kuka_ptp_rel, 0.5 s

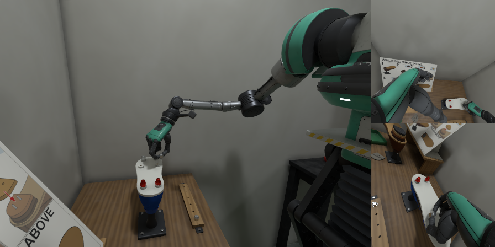R joints 5 47 -2 89 70 -65 -41, 457 -381 198, -2 -1 -100, 79 61 -2, 5, tips 18 32 106, 18 60 108, 7 45 64, -10 43 57, -22 42 52. L joints 71 18 -25 100 57 -106 85, 497 29 646, -4 -73 -68, -93 -23 29, 96, tips 15 12 123, 21 -106 124, 4 -106 125, -13 -107 122, -28 -104 102. Torso joints 428. Base. Camera 514 262 494, -23 -94 -24, -97 23 2

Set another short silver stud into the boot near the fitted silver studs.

R: PTP_REL {A1 22.92, A2 -4.37, A3 -13.05, A4 -26.49, A5 7.90, A6 -20.52, A7 -41.96}
R: GRIP(0.0)
R: SET_index({index_x 0.8, index_y -0.8, index_z -1.2})
L: PTP_REL {A1 0.04, A2 -0.05, A3 -0.03, A4 0.27, A5 0.00, A6 -0.15, A7 0.22}
